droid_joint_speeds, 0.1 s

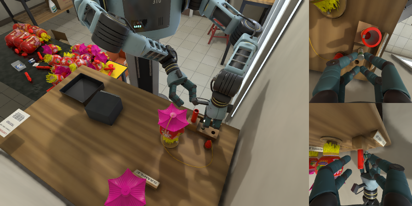R joints 100 -10 -126 113 27 -90 44, 430 82 898, 88 15 -44, -17 99 0, 42, tips 19 -30 131, 19 29 131, -19 29 131, -19 -29 131. L joints 73 30 -77 79 -105 91 -162, 541 143 869, 0 0 -100, -87 49 0, 9, tips 19 13 131, 19 -12 131, -19 -7 131, -19 4 131. Torso joints 672. Base. Camera 849 -162 1465, -61 15 -78, 26 97 -1

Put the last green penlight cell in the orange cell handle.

[0.00, 0.00, 0.00, 0.00, 0.00, 0.00, 0.00, 0.62, 0.000, 0.000, 0.000, 0.000, 0.000, 0.000, 0.000, 0.000, 0.000, 0.000, 0.000, 0.000, 0.26, 0.01, 0.13, 0.08, 0.18, 0.31, 0.06, 1.00, 0.000, -0.020, -0.012, 0.000, 0.030, -0.022, 0.000, 0.031, -0.023, 0.000, -0.030, -0.023, 0.000, 0.000, 0.000, 0.00]
